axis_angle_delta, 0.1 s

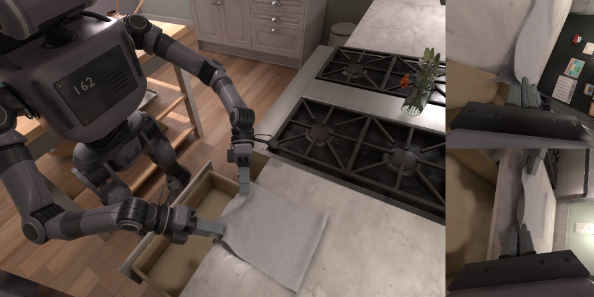R 613 -128 937, 72 46 -51, 43 27 86, 8. L 615 8 942, 44 -74 -51, 26 -44 86, 6. Camera 833 -293 1537, -45 50 -74, 83 55 -13

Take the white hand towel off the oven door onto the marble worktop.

right position: 0.0 0.0 0.0; rotation: -0.57 0.58 0.58 0.2; gripper: 2.1
left position: 0.0 0.0 0.0; gripper: 2.1
